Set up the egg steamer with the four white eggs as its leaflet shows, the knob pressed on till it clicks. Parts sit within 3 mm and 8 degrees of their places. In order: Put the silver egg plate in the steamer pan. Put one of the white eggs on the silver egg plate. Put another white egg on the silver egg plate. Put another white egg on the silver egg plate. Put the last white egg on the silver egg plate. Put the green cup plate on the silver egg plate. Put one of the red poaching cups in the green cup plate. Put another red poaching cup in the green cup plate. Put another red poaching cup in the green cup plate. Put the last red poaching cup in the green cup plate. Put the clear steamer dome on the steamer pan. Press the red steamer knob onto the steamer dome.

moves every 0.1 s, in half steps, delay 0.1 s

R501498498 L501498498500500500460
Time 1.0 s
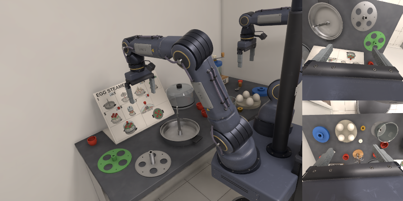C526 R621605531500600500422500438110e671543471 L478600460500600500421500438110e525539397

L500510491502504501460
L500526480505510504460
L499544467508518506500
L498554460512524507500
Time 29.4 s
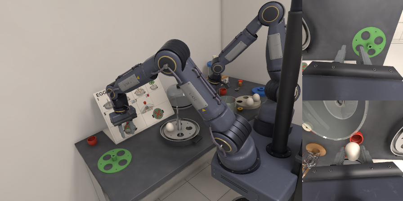C526 R561649515482596521425501433042e621536479 L453640450500600500413500451036e512546410

R449502401499512502500
R449502403500512500500
R448504405498512499500
R442504409498512499500
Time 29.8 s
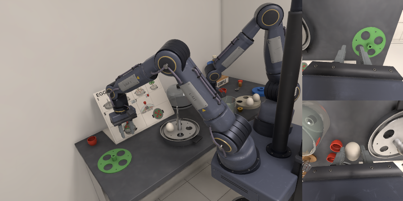C526 R550649494484596523419501441042e611537466 L453640450500600500413500451036e512546411

R433504414499510502500
R424506423499510502500
R413508434499510502500
R414508447500508500500
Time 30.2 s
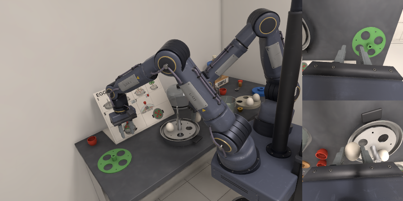C526 R535651477486596524415501448042e598542455 L453640450500600500413500451036e512546411

R414508458500508500500
R426508470499506502500
R449510482
R469508491499502502500
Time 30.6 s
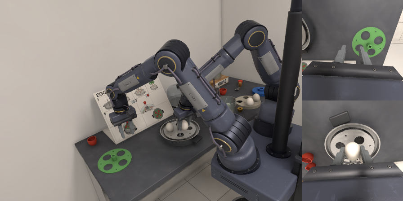C526 R518653469487596524412501452042e587549450 L453640450500600500413500451036e512546411

R488504497
hold
R503498499
hold
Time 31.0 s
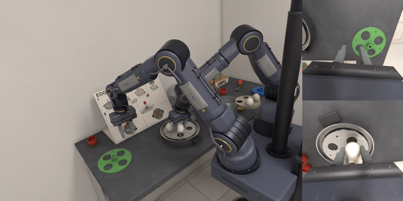C526 R515654468487596524412500453042e585551450 L453640450500600500413500451036e512546411

hold
hold
R505498502
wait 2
R503498499
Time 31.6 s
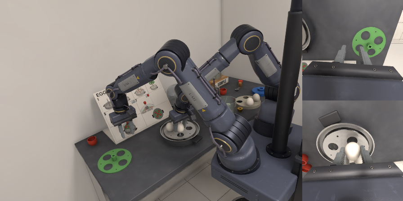C526 R515654468487596524412500453042e585550450 L453640450500600500413500451036e512546411

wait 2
R502510501
R504522502
R504526502
R503524499
